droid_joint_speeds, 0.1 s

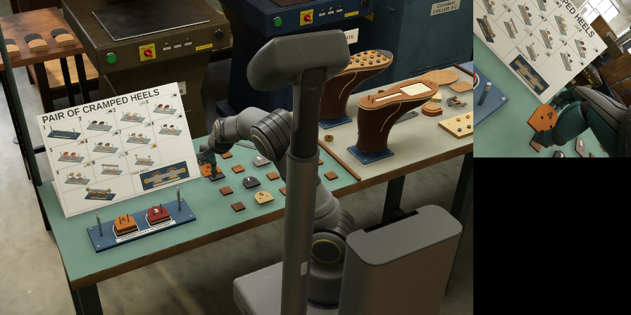R joints -48 24 -44 109 31 19 -14, 543 85 113, 0 0 -100, 100 1 0, 46, tips 13 9 105, 17 68 105, 3 68 105. Torso joints 523. Base. Camera -726 586 1133, 74 -34 -59, -43 -90 -2

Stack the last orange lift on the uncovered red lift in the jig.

[-0.77, 0.28, -0.35, -0.20, -0.25, 0.19, 0.82, 0.61, -0.009, -0.032, 0.000, 0.001, 0.029, 0.000, 0.000, 0.000, 0.000, 0.000, 0.000, 0.000, 0.00]
